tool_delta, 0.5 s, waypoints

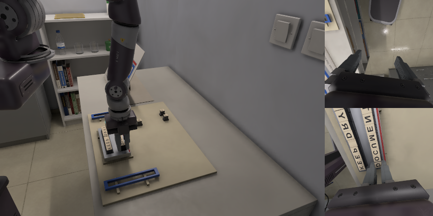R -127 508 598, -1 100 0, 94 1 35, 17. L -555 350 864, 0 100 0, -100 0 -9, 94. Base. Camera 1381, 1 51 86, 100 -2 0

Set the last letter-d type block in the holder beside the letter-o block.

R500500504500500500495 L500500500 B500500500
